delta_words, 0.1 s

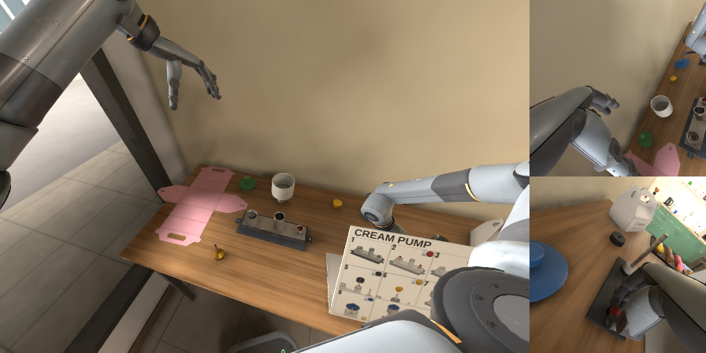R 464 656 327, 1 100 1, 96 -1 -30, 12, tips 17 32 123, 25 59 124, 6 60 124, -13 40 66. L -180 169 474, 1 100 0, -75 0 -67, 96, tips 17 13 122, 29 -106 123, 6 -107 125, -18 -107 121. Base. Camera 1503, 0 69 73, 100 0 0

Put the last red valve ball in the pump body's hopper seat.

R right 0 close 12t501513496i499495499m500495498r500500497 L right 0 B500500500
